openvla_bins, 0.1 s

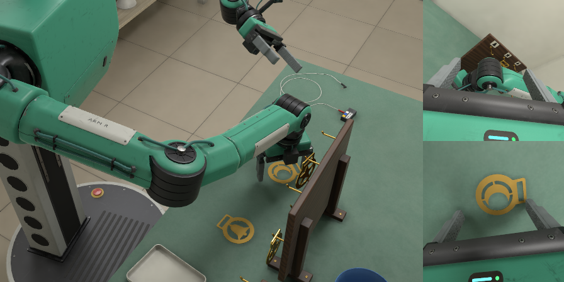R 181 78 1367, 0 68 73, 97 -19 18, 108. L 170 -182 1230, 54 73 -41, -56 -5 -83, 110. Camera 1064, 0 -70 -72

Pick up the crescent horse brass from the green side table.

129 129 132 128 128 128 250 129 127 128 128 126 128 255
